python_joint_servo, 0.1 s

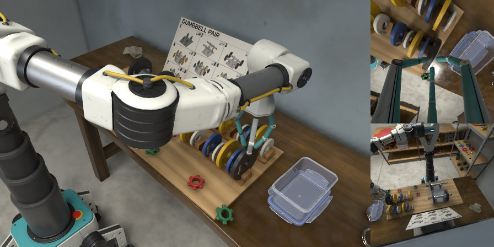R joints 66 75 -71 69 -94 83 -96, 500 -580 161, 0 0 -100, 0 -100 0, 25, tips 0 -18 199, 16 9 200, -17 9 199. Torso joints 405. Base. Camera -70 -881 797, 53 53 -66, 71 -71 0
arm.servo_j([1.154, 1.315, -1.235, 1.212, -1.647, 1.454, -1.683])
arm.gripper.move(0.025)
arm.move_thumb(0.000, -0.018, 0.199)
arm.move_index(0.016, 0.009, 0.200)
arm.move_middle(-0.017, 0.009, 0.199)
torso.move(0.405)
base.move(0.000, 0.000, 0.000)

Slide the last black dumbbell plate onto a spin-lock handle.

arm.servo_j([1.116, 1.303, -1.245, 1.192, -1.640, 1.404, -1.696])
arm.gripper.move(0.016)
arm.move_thumb(0.000, -0.015, 0.199)
arm.move_index(0.011, 0.006, 0.200)
arm.move_middle(-0.013, 0.007, 0.199)
